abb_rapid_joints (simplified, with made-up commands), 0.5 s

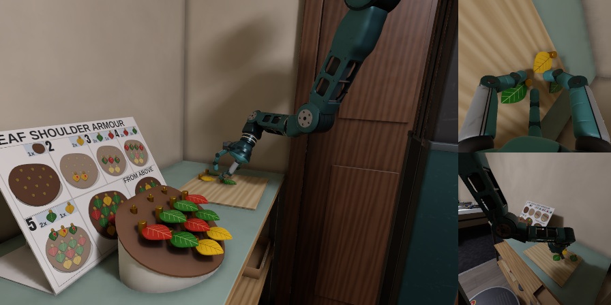R joints 33 16 73 36 -98 15, 516 -140 48, 61 4 -79, 45 -84 30, 34, tips 0 -25 153, 22 13 152, -22 13 153. Torso joints 755. Base. Camera 99 794 356, 38 -90 -22, -92 -40 5
MoveAbsJ [32.6,15.7,73.5,35.9,-98.2,14.6], v10, fine, tool0;
g_MoveTo 34.2;
Set_thumb [0.0,-25.0,152.6];
Set_index [22.3,12.9,152.4];
Set_middle [-22.1,12.7,152.8];
Set_torso [754.6];
Set_base [0.0,0.0,0.0];

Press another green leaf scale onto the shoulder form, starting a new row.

MoveAbsJ [32.6,16.2,69.6,35.6,-95.5,12.6], v40, fine, tool0;
g_MoveTo 16.2;
Set_thumb [0.0,-15.4,152.6];
Set_index [15.2,8.1,152.5];
Set_middle [-12.9,7.4,152.9];
